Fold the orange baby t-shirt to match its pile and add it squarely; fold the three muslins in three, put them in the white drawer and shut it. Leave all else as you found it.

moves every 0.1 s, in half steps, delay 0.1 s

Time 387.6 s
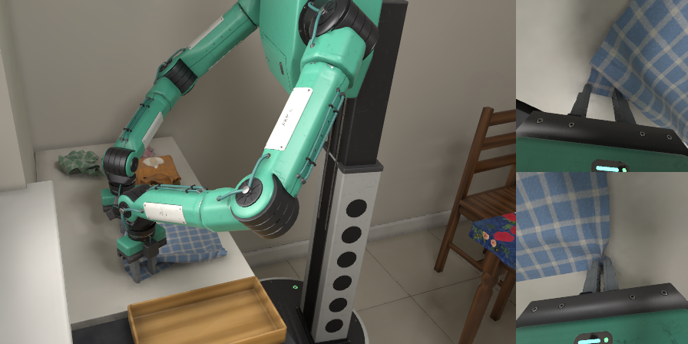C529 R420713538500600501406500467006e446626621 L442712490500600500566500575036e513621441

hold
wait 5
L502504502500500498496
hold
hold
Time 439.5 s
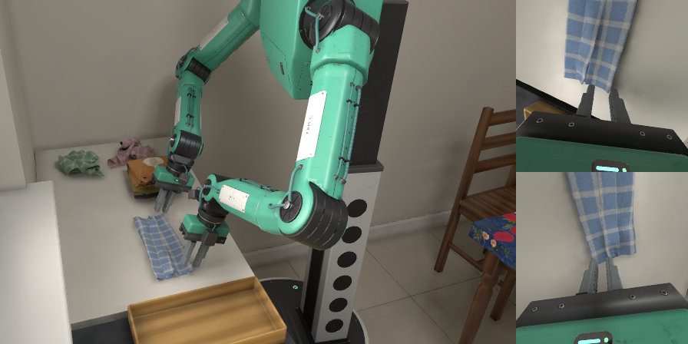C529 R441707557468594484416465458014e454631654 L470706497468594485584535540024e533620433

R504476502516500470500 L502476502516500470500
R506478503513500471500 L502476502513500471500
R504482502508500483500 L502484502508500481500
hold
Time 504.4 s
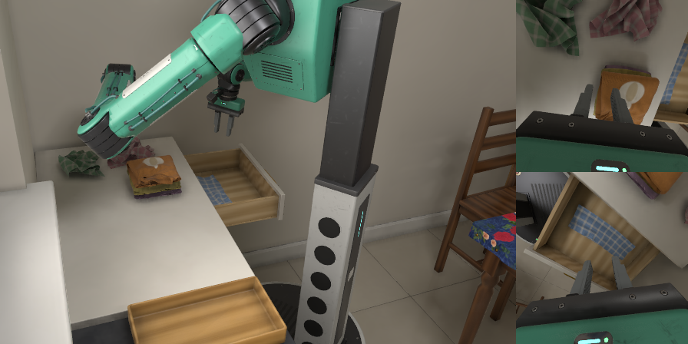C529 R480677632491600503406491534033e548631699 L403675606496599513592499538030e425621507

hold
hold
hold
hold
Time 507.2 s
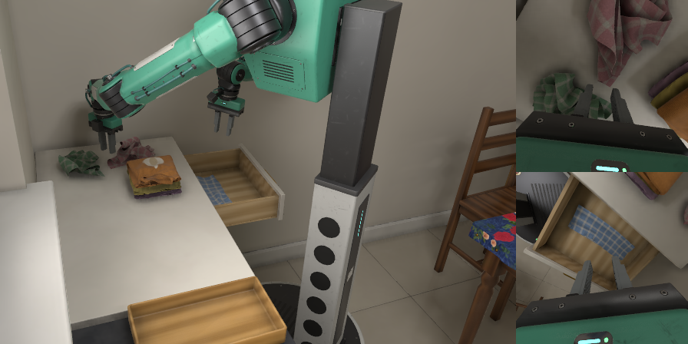C529 R481676633491600503406490534033e548630699 L383699630501600500586500448030e424616551

L500498496
L500498496
hold
L502500500
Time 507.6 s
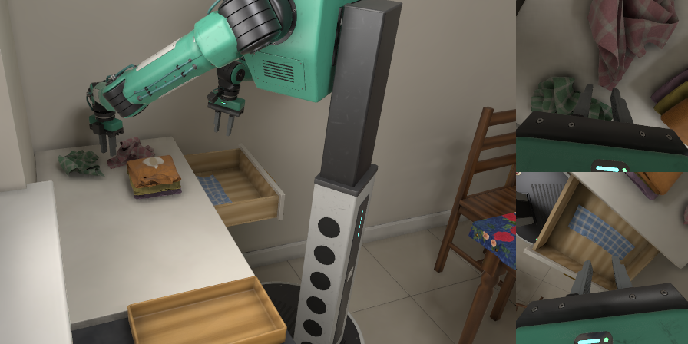C529 R481676633491600503406490534033e548630699 L383701631500600500586500449030e425616552

L502512500
L502526500
L504532502
L504532502
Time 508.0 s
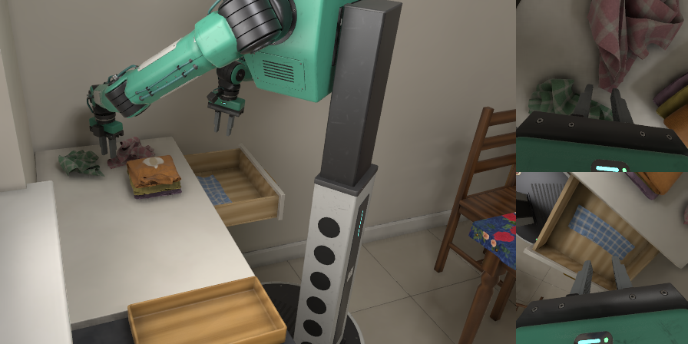C529 R481676633491600503406490534033e548630699 L383704631500600500586500449030e427617554

L504524500
L502516498
L502512498500498502500
L502510498
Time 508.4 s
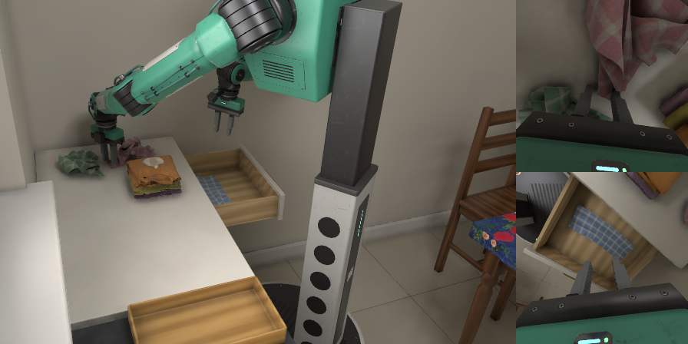C529 R481676633491600503406490534033e548630699 L383710632500600500586500449030e430618559

L502506496
hold
hold
L500498496500500500495
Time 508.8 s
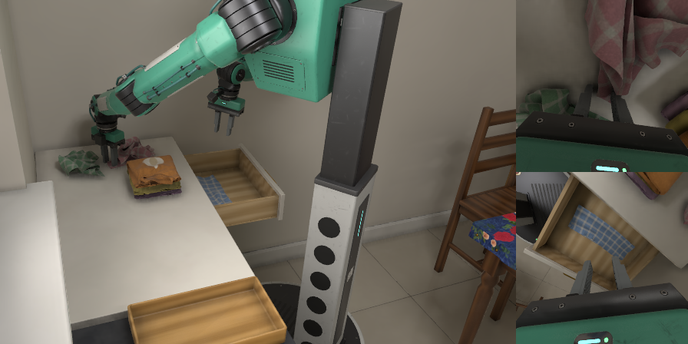C529 R481676633491600503406490534033e548630699 L384711632500600500586500449030e431618560

hold
L502498498
hold
L502498498500500500495
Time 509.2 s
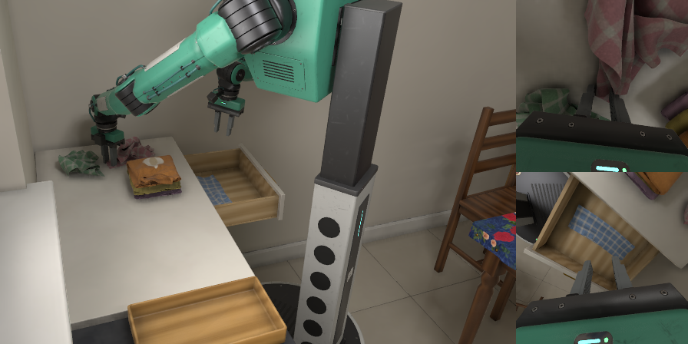C529 R481676633491600503406490534033e548630699 L383711632500600500586500449025e431618560

hold
L502498498500500500492
hold
hold
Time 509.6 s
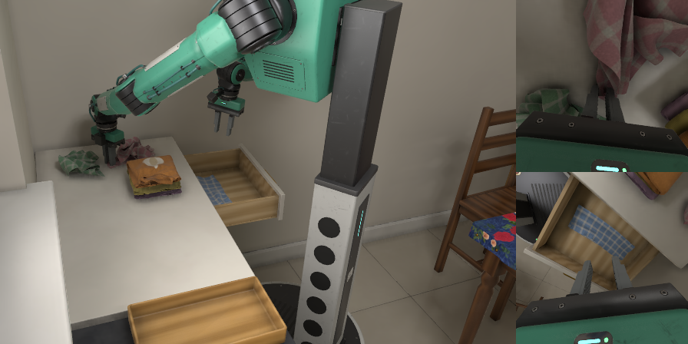C529 R481676633491600503406490534033e548630699 L384711632500600500586500449012e431618561

hold
L502498496500500500497
hold
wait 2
L502498498500500500497
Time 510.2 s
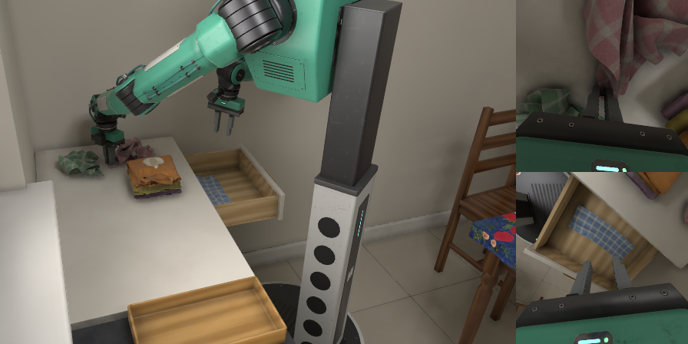C529 R481676633491600503406490534033e548630699 L384711632500600499586500449009e431618561

hold
L500498498500500500504
hold
L502498498500500500495
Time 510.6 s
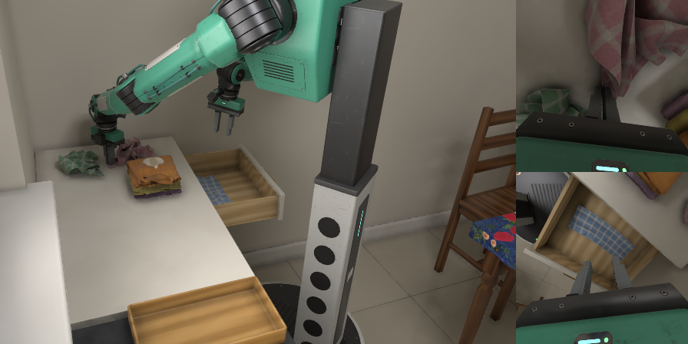C529 R481676633491600503406490534033e548630699 L383711632500600499586499449004e431618561

hold
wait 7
L502498496
L501498494
hold
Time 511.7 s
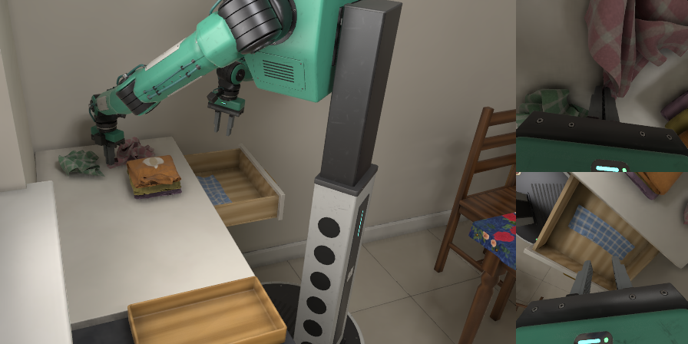C529 R481676633491600503406490534033e548630699 L383711632500600499586499449002e431618561

hold
hold
L506476501502502500500
L508452503e475490471
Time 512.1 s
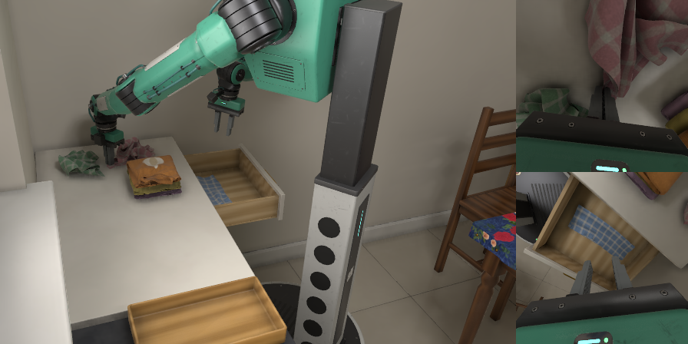C529 R481676633491600503406490534033e548630699 L383711632500600499586499449002e431618561

L508440503e471484468
L509438505502502502500e476484477
L511432511499510508500e478482479
L510424515499520512500e476476481
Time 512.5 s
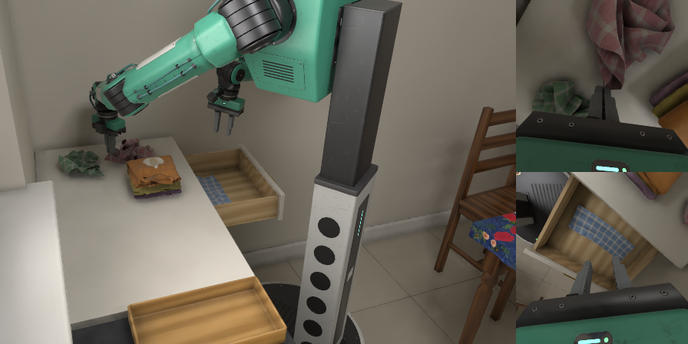C529 R481676633491600503406490534033e548630699 L385699633498600501585502447002e425616553

L512420516498526514500
L512416516498528516500
L512418516496528516500
L512418518498528516500
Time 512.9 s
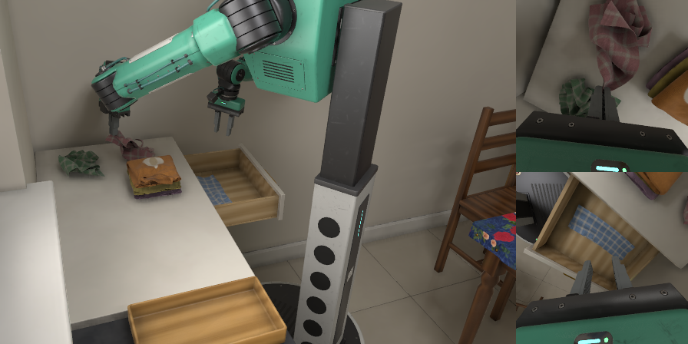C529 R481676633491600503406490534033e548631699 L387682637487599500573510433002e420610548

L512418518498528516500
L512418518498526516500
L512416518496526516500
L512420516496528516500
